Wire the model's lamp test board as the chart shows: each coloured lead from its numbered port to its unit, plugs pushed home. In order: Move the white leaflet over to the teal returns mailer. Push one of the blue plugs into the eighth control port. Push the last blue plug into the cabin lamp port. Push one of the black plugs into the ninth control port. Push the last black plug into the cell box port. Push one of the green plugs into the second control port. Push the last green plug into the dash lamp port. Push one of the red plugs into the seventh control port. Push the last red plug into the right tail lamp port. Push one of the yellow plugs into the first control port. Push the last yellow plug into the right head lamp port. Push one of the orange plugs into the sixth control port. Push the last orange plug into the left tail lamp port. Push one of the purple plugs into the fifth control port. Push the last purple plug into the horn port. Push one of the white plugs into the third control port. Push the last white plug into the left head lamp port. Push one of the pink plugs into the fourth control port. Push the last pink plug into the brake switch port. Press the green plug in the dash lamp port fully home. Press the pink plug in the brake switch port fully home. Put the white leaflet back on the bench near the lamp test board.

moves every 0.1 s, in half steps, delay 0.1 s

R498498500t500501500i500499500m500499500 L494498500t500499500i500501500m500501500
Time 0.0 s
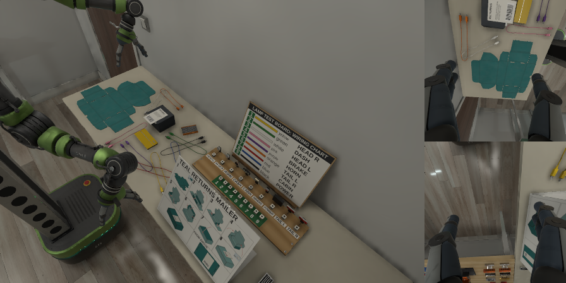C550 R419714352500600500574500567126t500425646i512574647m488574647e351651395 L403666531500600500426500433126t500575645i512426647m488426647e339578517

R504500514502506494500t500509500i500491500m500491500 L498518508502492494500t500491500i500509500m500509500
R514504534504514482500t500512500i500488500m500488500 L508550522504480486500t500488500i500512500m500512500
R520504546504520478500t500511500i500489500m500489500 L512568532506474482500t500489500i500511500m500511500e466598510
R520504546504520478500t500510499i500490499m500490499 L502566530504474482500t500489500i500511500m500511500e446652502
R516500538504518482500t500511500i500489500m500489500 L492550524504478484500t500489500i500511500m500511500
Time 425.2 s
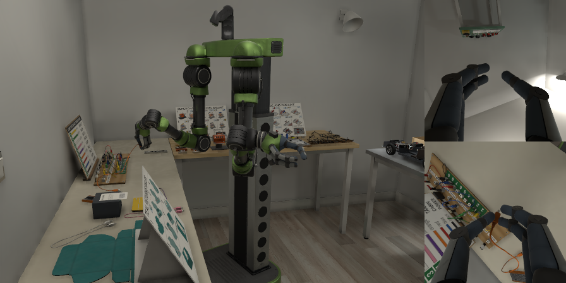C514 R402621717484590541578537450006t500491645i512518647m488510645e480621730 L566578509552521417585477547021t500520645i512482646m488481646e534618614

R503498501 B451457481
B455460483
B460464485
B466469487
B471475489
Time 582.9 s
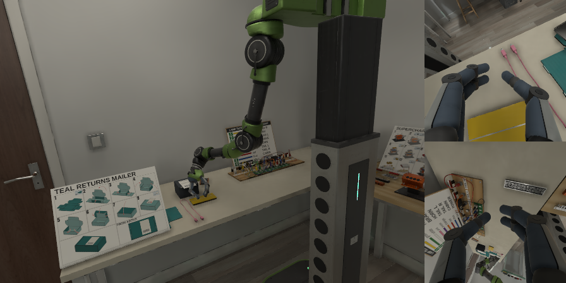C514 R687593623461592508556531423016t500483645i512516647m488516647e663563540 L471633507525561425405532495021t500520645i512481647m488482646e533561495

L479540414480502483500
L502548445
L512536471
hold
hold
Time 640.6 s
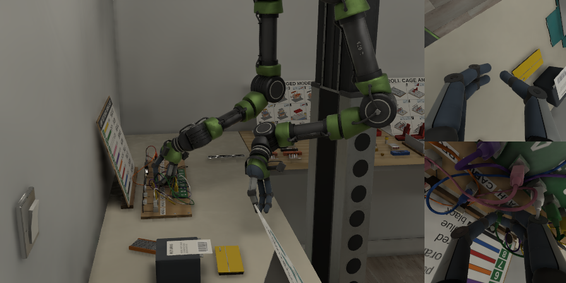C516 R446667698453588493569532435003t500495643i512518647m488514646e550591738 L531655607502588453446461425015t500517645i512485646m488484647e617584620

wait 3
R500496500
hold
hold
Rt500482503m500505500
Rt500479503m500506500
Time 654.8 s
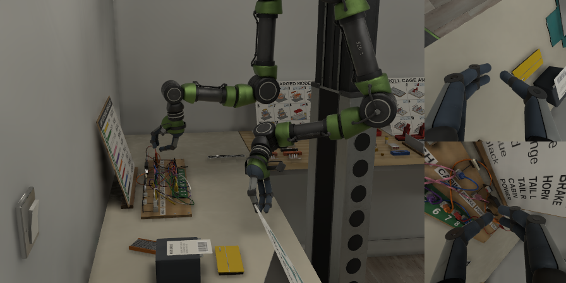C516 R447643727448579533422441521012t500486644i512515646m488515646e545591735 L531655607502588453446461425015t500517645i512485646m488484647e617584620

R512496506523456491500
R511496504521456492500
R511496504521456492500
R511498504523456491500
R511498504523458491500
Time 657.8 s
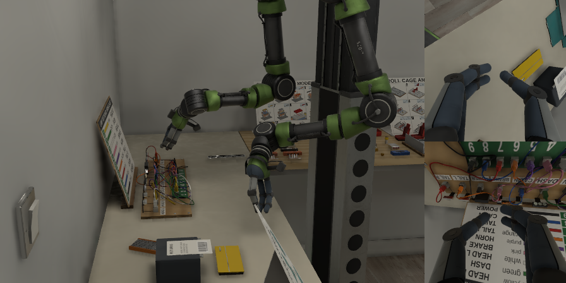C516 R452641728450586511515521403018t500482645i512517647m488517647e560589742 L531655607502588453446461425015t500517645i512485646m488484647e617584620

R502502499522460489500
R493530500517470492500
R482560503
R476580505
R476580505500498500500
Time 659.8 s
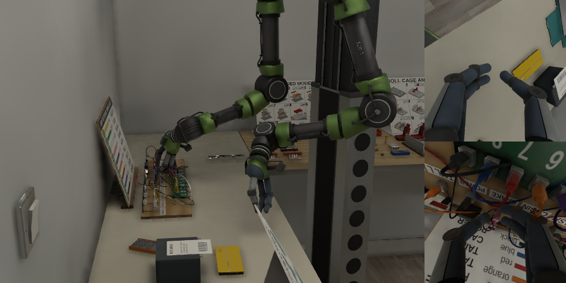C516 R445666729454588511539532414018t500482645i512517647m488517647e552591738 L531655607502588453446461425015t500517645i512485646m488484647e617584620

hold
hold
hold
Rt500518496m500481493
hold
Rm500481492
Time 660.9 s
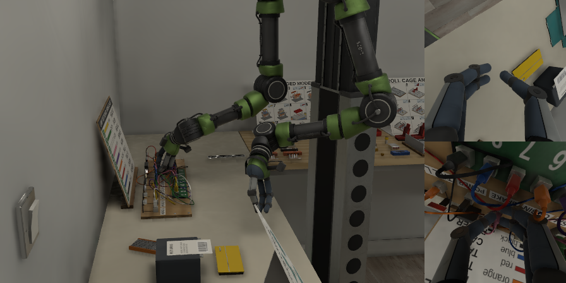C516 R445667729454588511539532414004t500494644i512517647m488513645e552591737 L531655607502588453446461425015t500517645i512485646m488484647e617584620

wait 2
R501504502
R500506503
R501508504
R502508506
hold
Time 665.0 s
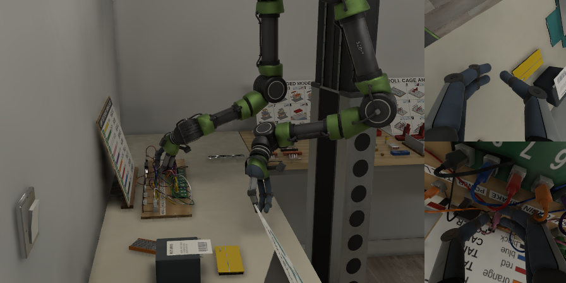C516 R444667729454588511539532414010t500485642i512512644m488513645e551591737 L531655607502588453446461425015t500517645i512485646m488484647e617584620

R503494500t500490505i500511504m500508503
R504488499t500488505m500509503
R509474498t500495502m500504501
R513458498t500499500m500501500
R522434496m500499499
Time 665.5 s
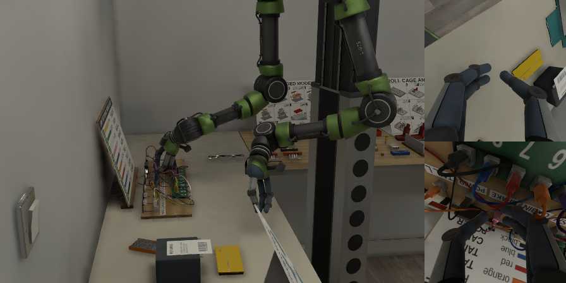C516 R445666729454588511539532414023t500479646i512518646m488520647e552591737 L531655607502588453446461425015t500517645i512485646m488484647e617584620

R530412493
R528398494t500501500m500499500
R520396497
R510414497
R504446499
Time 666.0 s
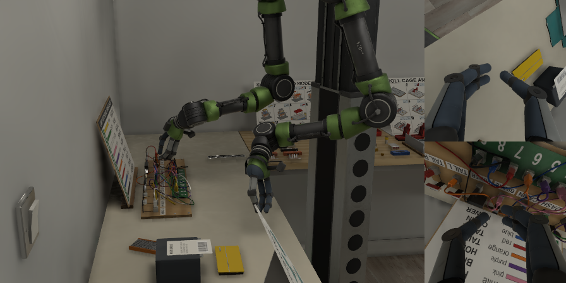C516 R449649728454588511539532414021t500480646i512518646m488519647e559590741 L531655607502588453446461425015t500517645i512485646m488484647e617584620

hold
hold
hold
R501498502
hold
R500494507502502499500 L497498492496508498500t500509500i500491500m500492500
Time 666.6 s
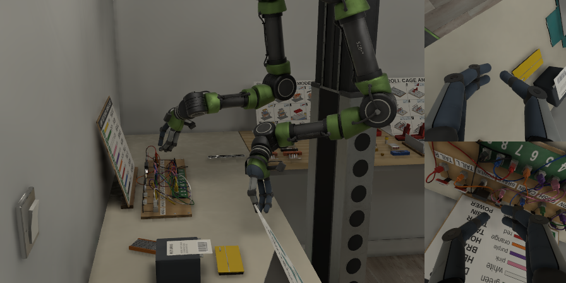C516 R449643728454588511539532414021t500480646i512518646m488519647e561589741 L531655607502588453446461425015t500517645i512485646m488484647e617584620

R497486520504506495500 L489494476490520493500t500517500i500483500m500483500
R495476531505510494500 L483490460482532489500t500517500i500482500m500483500
R495470536506512491500 L478488454478538487500
R495470536506512491500 L475486456476542485500
R496470535507510490500 L473484460475542483500t500502500
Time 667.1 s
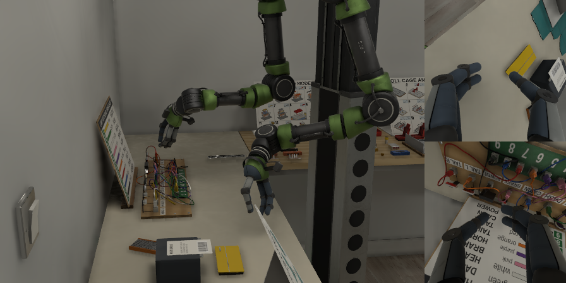C516 R449639733458589516536533413021t500480646i512518646m488519647e559590740 L528654601499584445433459438050t500534645i512467647m488467647e618584621

R498472534507510490500 L469484465475542483500
R501472534507510490500 L467482469474540485500
R499474533506510491500 L467482475474540485500
R501474532504508489500 L465480479472540483500
R503476530504508489500 L464480482472540483500
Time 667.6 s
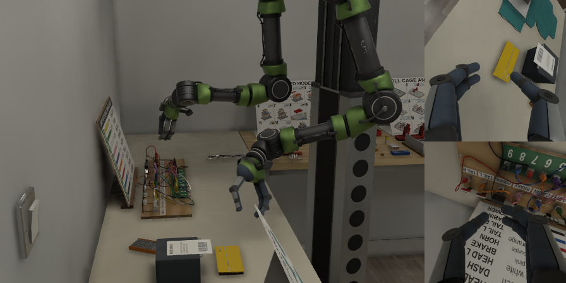C516 R448634739465591522533534412021t500480646i512518646m488519647e556590738 L522650594491574433415460467052t500535645i512466647m488466647e620583625

R504474529504508489500 L461480484471540484500
R503476528504508492500 L460480487471540484500
R503476528504508492500 L458480491471538484500
R503478528504506492500 L457478492471538484500
R503476528503506490500 L455478496469538485500
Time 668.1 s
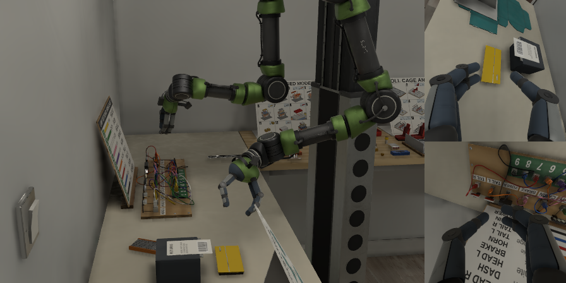C516 R449630745472592526530534411021t500480646i512518646m488519647e553591737 L514646591480562424406467498052t500535645i512466647m488466647e620583628

R505476526503506490500 L454478499469538485500
R505476526503506490500 L452478503468538484500
R506478525504506492500 L452478506466538485500
R505478524502506493500 L452478509466538485500
R505478524502506493500 L450478510468536487500
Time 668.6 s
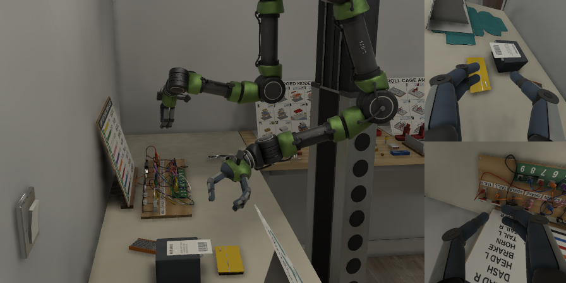C516 R450625750479593529529534411021t500480646i512518646m488519647e550591736 L504642591466547419406481528052t500535645i512466647m488466647e619584631

R505478524501506492500 L450478513468536487500
R507478522501506492500 L449480515468536487500
R507480522502506493500 L449480518466536488500
R507480522501506494500 L448480521466536488500
R508480521501506494500 L448480524466536488500
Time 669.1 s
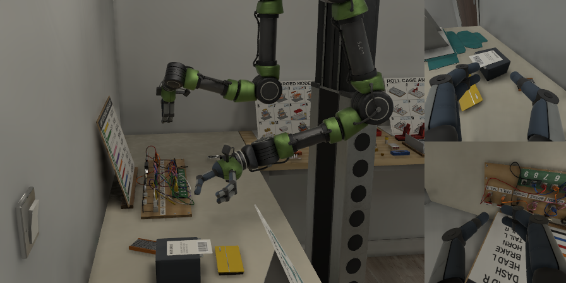C516 R450621755485594530527534410021t500480646i512518646m488519647e548591735 L493637593450533420415499552052t500535645i512466647m488466647e616585632

R507480522501506494500 L449480525464536489500
R507480522501506494500 L449480525466536491500
R507480522501506494500 L449480528466536491500
R507480520501506494500 L448482531466536491500
R507480520499506496500 L451484534466536491500
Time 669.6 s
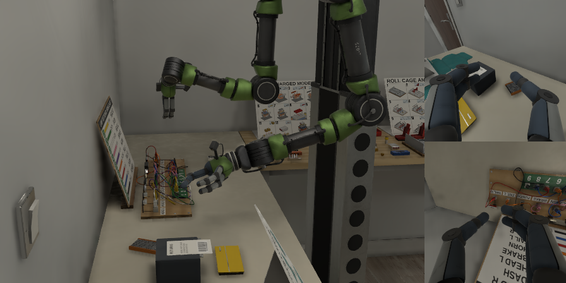C516 R452618759490594531525533409021t500480646i512518646m488519647e545591735 L482633598434519428430519569052t500535645i512466647m488466647e612587633

R507480520499506496500 L449484535464536492500
R508480521499506496500 L450486537464536492500
R508482521499506496500 L451486539464536492500
R508482521500506497500 L453488540464536492500
R507482520500506497500 L454488542465536493500
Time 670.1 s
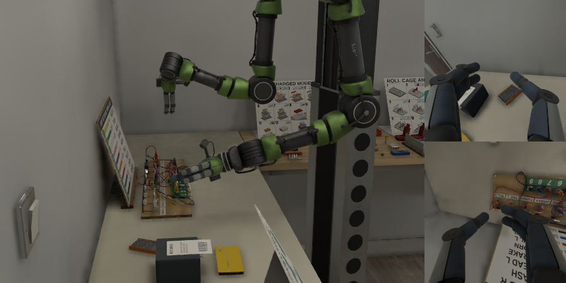C516 R453614763494595531522532408021t500480646i512518646m488519647e543591735 L472630606419507442450541576052t500535645i512466647m488466647e606588634

R507480520500506497500 L457490542465536493500
R507480520499506498500 L458490544464536495500
R508480521499506498500 L459492545464538495500
R507482520499506498500 L459494545464538495500
R507482520 L462494546465538496500
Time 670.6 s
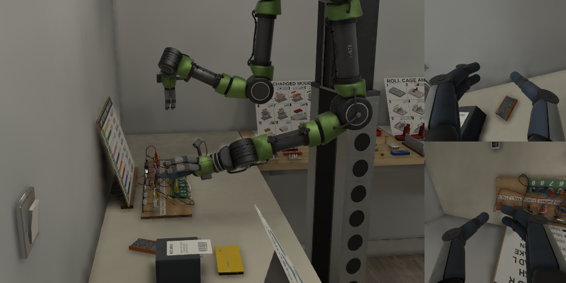C516 R454611767497595531519531407021t500480646i512518646m488519647e541591735 L462629615407499463470561573052t500535645i512466647m488466647e601589633

R507482520500506500500 L462496546465536496500
R507482520500506500500 L465496546465536496500
R507482522500506500500 L466498548465536496500
R506484518500506500500 L473498540470532497500
hold
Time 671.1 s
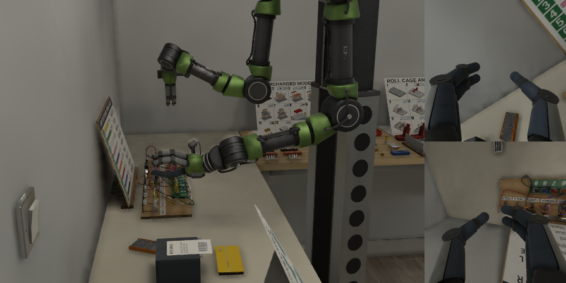C516 R455607771498595531515530406021t500480646i512518646m488519647e539591735 L454628624401496487489578561052t500535645i512466647m488466647e594590633

R504494505
hold
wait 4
R503500500
hold
R504500499
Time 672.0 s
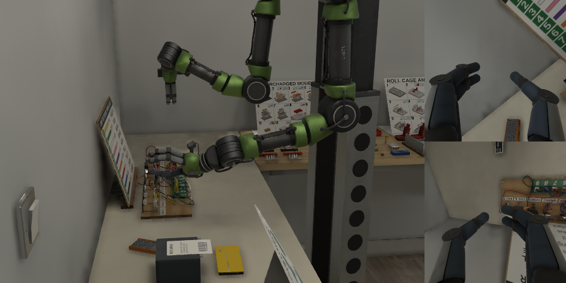C516 R455607772499595531514531406021t500480646i512518646m488519647e538591735 L453628627400496494494582557052t500535645i512466647m488466647e591591632

hold
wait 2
R505494506498502501500 L491500514489512498500
R505488514498504501500 L481500529479522498500
R507484520498506501500 L474500539469532498500
R505482521498506501500 L473502545466536498500
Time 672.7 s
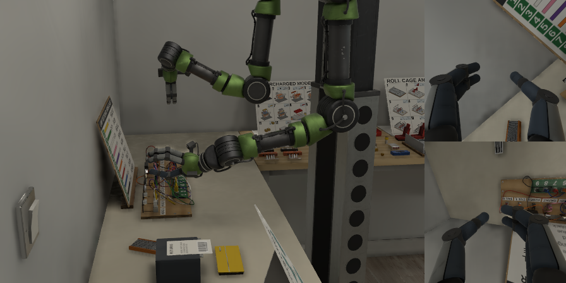C516 R455606773499595530513530406021t500480646i512518646m488519647e538591735 L452628628400497499497584554052t500535645i512466647m488466647e590591632

R505482521500506503500 L475502546466538498500
R507480522500506503500 L476502545466538498500
R508480521500508503500 L478504544466538498500
R508480521500508503500 L479504543466538498500
R508482521501508504500 L481504541467540499500
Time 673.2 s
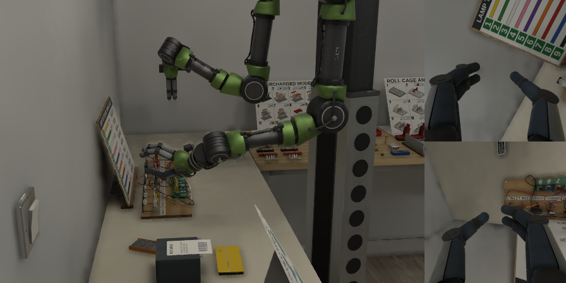C516 R456603777498596530509530405021t500480646i512518646m488519647e537590736 L446629638403501524508594532052t500535645i512465647m488466647e582591631

R508482524501508504500 L481504541467540499500
R508482524501508504500 L483504540467540499500
R508480524499508506500 L484504539467540499500
R508480524499508506500 L486504538467540499500
R508480524500508507500 L486504535466540498500
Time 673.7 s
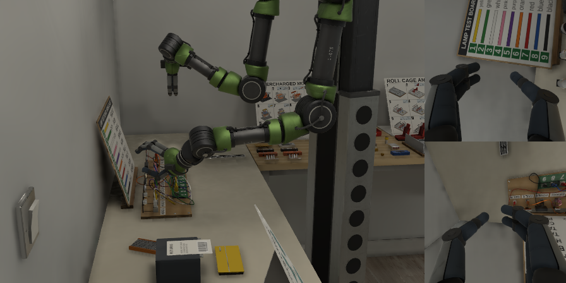C516 R457600781498596529503530405021t500480646i512518646m488519647e535590736 L442630646413509548514599507052t500535645i512465647m488466647e573590630

R508480524500508507500 L488502534467540499500
R509480526500508507500 L487502532467538499500
R509480526500508507500 L489502533467538499500
R509478526502508506500 L488500531467540499500
R509478526502508506500 L490498530469540498500
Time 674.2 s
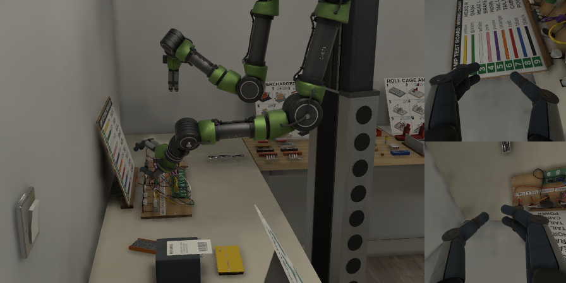C516 R458596786495595529496529404021t500480646i512518646m488519647e534590737 L440632654428523565513597481052t500535645i512466647m488466647e563589629

R509478526502510509500 L490496530469540498500
R510478527502510509500 L491494529469540498500
R510478527502510509500 L490494527469540498500
R511476529502510509500 L489490526469542498500
R511476529503510510500 L490490527469542498500
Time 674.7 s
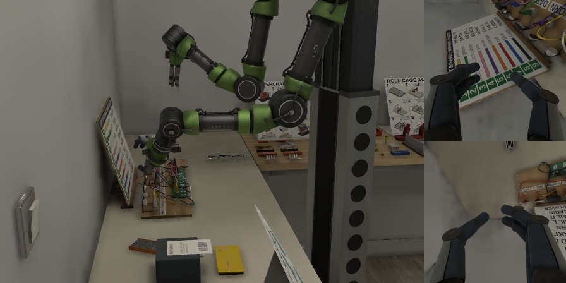C516 R459592792492595531489530405021t500480646i512518646m488519647e533590738 L438632660448539576506591458052t500535645i512465647m488466647e552585629

R511476529503510510500 L490486527469542498500
R513474530503510510500 L492484526469540498500
R513474530503510510500 L492478526469540498500
R514472532504510509500 L492476526469540498500
R514472532506510511500 L490472527469540498500
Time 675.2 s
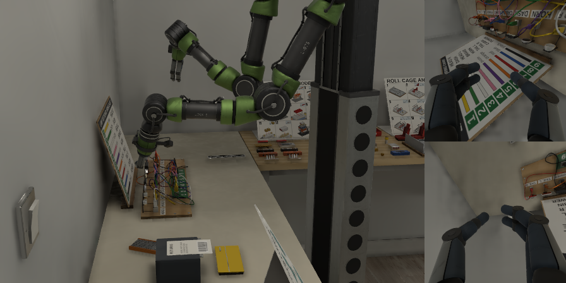C516 R461587798487594532480530407021t500480646i512518646m488519647e531590740 L436630665470556578493580440052t500535645i512466647m488466647e540581632

R515472531506510511500 L490472527469542498500
R515472531504510512500 L490468530469542498500
R517472532504510512500 L490464530469542498500
R519470533504512512500 L491458532469540498500
R519468533506512511500 L492454533469540498500
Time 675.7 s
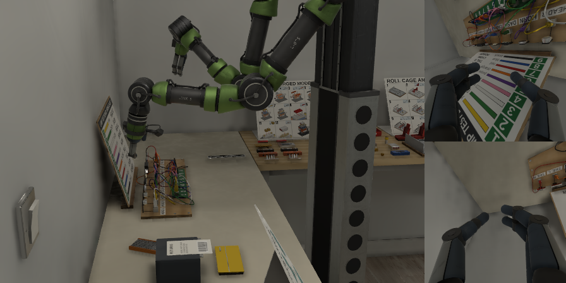C516 R463582804483592536472530409021t500480646i512518646m488519647e530589741 L434625671492572569475566429052t500535645i512466647m488466647e529574636

R519468533507512512500 L492452536469540498500
R519466533507512512500 L493448538470540500500
R522466533507512512500 L494444542470542500500
R523466535507512512500 L495438544470540500500
R525466534507512512500 L495434546467540499500
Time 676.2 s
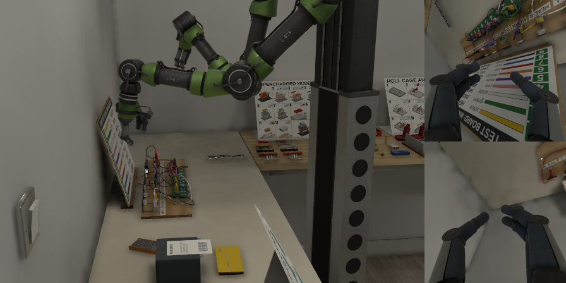C516 R466576811478589541462531413021t500480646i512518646m488519647e529589743 L432616678510584553456551426052t500535645i512466647m488466647e520565644

R526464535508512514500 L497430550467540499500
R528462534508512514500 L499426556467540499500
R527464533507510512500 L502426553470538500500
R522472523506508508500 L503442540478528501500
hold
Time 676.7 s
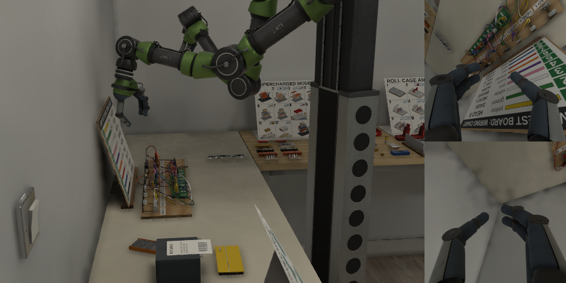C516 R470570819474585547453531417021t500480646i512518646m488519647e528589745 L431603687521593529437536432052t500535645i512465647m488466647e512554655

hold
R503496498
hold
hold
hold
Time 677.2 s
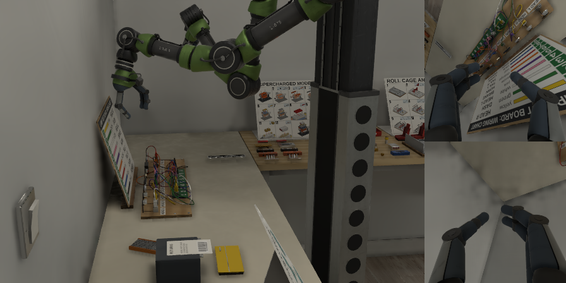C516 R471568820474583549451531419021t500480646i512518646m488519647e528589746 L431599690523595522432532434052t500535645i512466647m488466647e511551658

hold
R504498499 L504498499
R504498499 L506498498
hold
hold
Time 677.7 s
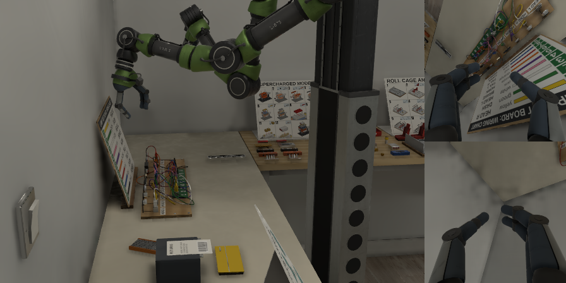C516 R472568820474583548451531419021t500480646i512518646m488519647e528589746 L431599690523595522432532434052t500535645i512466647m488466647e511551658

hold
hold
B500502500
B499506499
B499511499
B499515498
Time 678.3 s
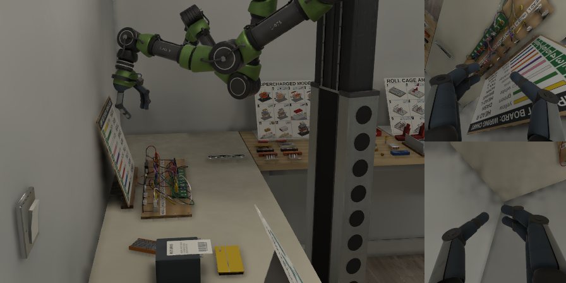C516 R472568820474583548450531419021t500480646i512518646m488519647e529589745 L432600690523595522432532434052t500535645i512465647m488466647e512551657

B499520498
B498525497
B498529496
B497533495
B497537495
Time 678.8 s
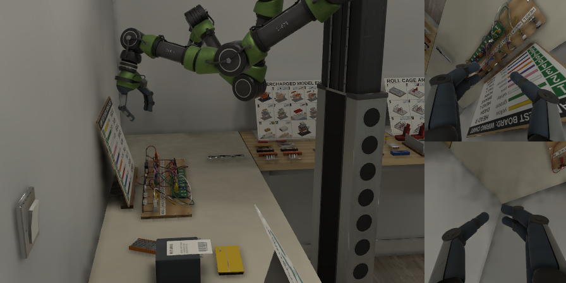C516 R478568811474583549450531419021t500480646i512518646m488519647e534589736 L436599681523595522431532435052t500535645i512466647m488466647e516551648

B497541495
B497544494
B496548494
B496552493
B496556493
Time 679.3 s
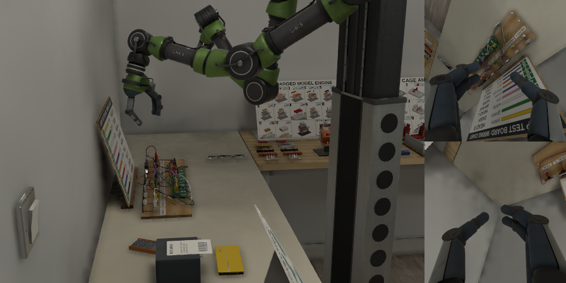C516 R489568794475583549448531420021t500480646i512518646m488519647e543589717 L445599664524595522430532436052t500535645i512466647m488466647e524551630

B496559492
B495562492
B495565491
B495568491
B495570491
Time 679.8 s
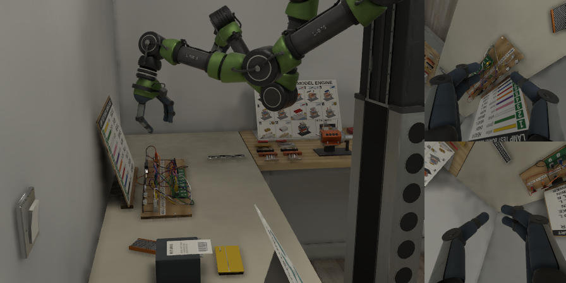C516 R504568768476583550446531422021t500480646i512518646m488519647e557589690 L457599640524595521428532438052t500535645i512466647m488466647e535551604

B495572491
B495574490
B495575490
B495577490
B494578490
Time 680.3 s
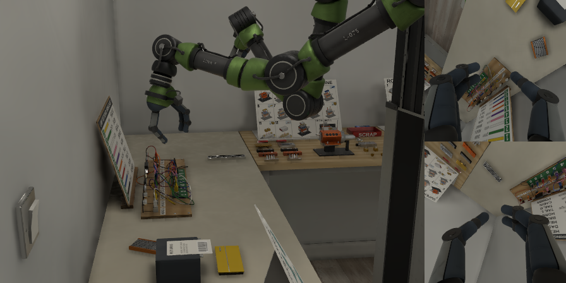C516 R522568737478583551443531424021t500480646i512518646m488519647e572589657 L470599610525595520426532441052t500535645i512465647m488466647e547551571

B494579489
B494579490
B495580490
B495580490
B495580489
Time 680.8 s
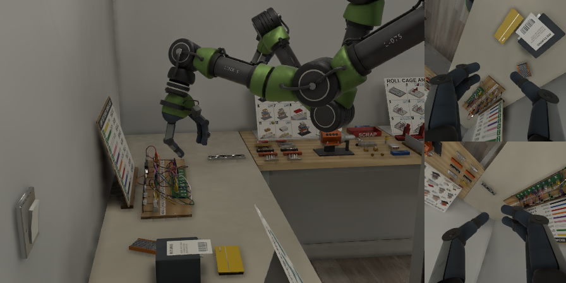C516 R540568702480583551441531426021t500480646i512518646m488519647e587589621 L484599577526595519424532444052t500535645i512466647m488466647e559551536

B494580489
B494579489
B494578490
B495577490
B495576490
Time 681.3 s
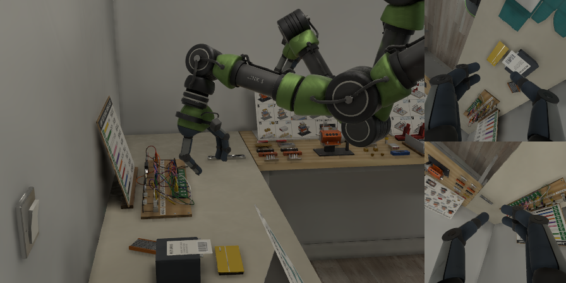C516 R557568666482583552438531428021t500480646i512518646m488519647e601589583 L496599544526595518422532447052t500535645i512465647m488466647e570551499

B495574490
B494572491
B495569491
B495567491
B495565491
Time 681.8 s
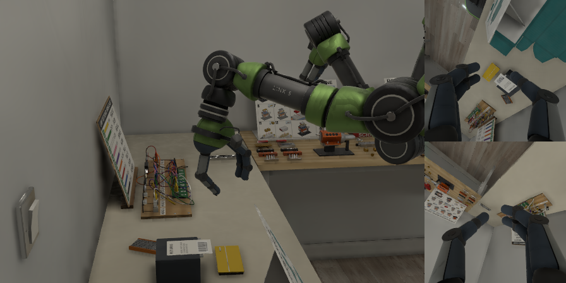C516 R572568632484583553435532431021t500480646i512518646m488519647e612589548 L506599512527595518420532449052t500535645i512466647m488466647e578551465

B495562492
B496558493
B496555493
B496552493
B497549493
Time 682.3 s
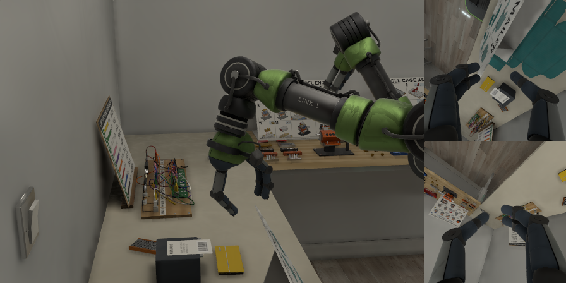C516 R583568604485583553433531432021t500480646i512518646m488519647e621589519 L514599486527595517419532452052t500535645i512466647m488466647e585551437

B497545494
B497541495
B497537495
B498533496
B498528496
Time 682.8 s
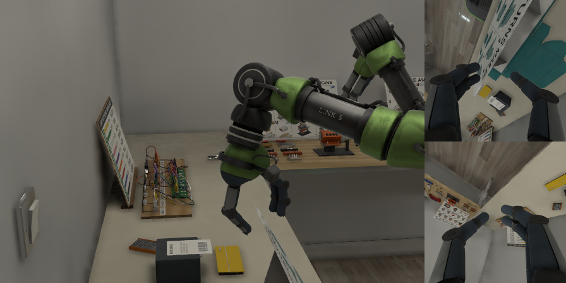C516 R590568583486583554432532434021t500480646i512518646m488519647e626589497 L519599467528595516418532453052t500535645i512466647m488466647e589551417

B498523497
B498519497
B499515498
B499511499
B499506499
